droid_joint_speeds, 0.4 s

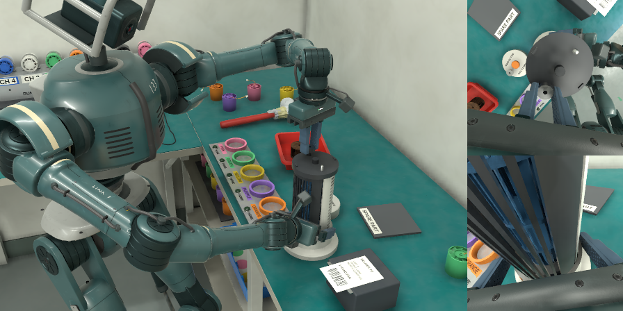R joints 72 -1 -108 68 -36 15 -72, 435 241 62, 0 88 -47, 100 0 0, 107. L joints 96 61 -80 112 -81 103 38, 406 270 264, -1 0 -100, -27 -96 0, 23. Torso joints 404. Base. Camera 867 -685 871, -50 70 -52, 82 57 -2

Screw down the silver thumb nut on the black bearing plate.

[0.00, 0.00, 0.00, 0.01, 0.00, 0.00, 0.00, 0.10, -0.03, -0.01, 0.04, 0.00, -0.01, 0.03, -1.93, 0.84, -0.001, 0.000, 0.000, 0.000]
